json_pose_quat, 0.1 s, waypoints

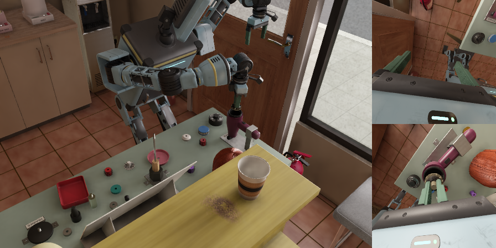R 534 93 1011, 0 0 -100, 83 -56 0, 14. L 327 425 1156, 0 0 -100, 0 -100 0, 110. Base. Camera 1335 -890 1900, -59 50 -63, 64 77 2
{"right": {"position": [0.534, 0.093, 1.011], "rotation": [0.001, -0.884, -0.467, 0.002], "gripper": 0.014}, "left": {"position": [0.327, 0.425, 1.156], "rotation": [0.000, 1.000, 0.001, 0.001], "gripper": 0.110}, "base": [0.000, 0.000, 0.000]}

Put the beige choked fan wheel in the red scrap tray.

{"right": {"position": [0.529, 0.071, 1.011], "rotation": [0.001, -0.882, -0.472, 0.002], "gripper": 0.000}, "base": [0.000, 0.000, 0.001]}
